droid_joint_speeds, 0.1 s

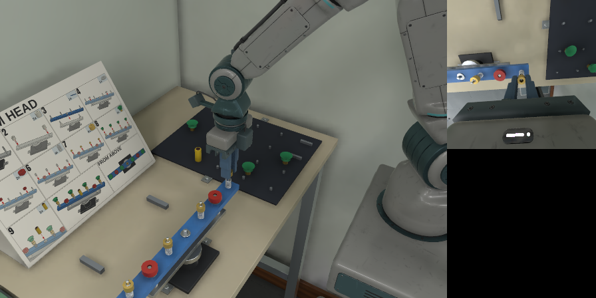R joints -37 19 -20 122 10 40 10, 441 135 141, -1 0 -100, 0 -100 0, 16. Torso joints 566. Base. Camera 97 761 738, 40 -69 -60, -86 -51 2

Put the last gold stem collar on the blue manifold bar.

[0.00, 0.03, 0.02, 0.03, 0.02, -0.06, 0.00, 1.00, 0.000, 0.000, 0.000, 0.00]
